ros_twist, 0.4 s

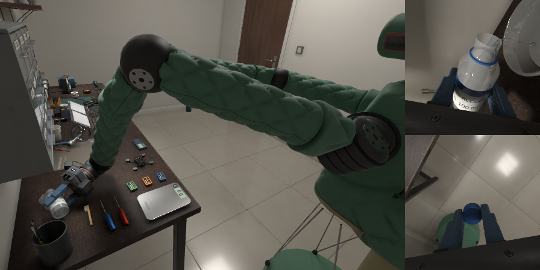R 745 352 225, -1 -1 -100, 77 -64 0, 26. L 531 951 60, -54 80 -26, 11 -24 -97, 43. Camera -86 846 586, 72 -51 -46, -55 -83 7

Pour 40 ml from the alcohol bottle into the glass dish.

right_twist: {linear: {x: 0.000, y: 0.000, z: 0.000}, angular: {x: 0.00, y: 0.00, z: 0.00}}
right_gripper: {position: 0.018}
left_twist: {linear: {x: 0.002, y: 0.001, z: 0.005}, angular: {x: -0.05, y: 0.18, z: 0.00}}
left_gripper: {position: 0.035}
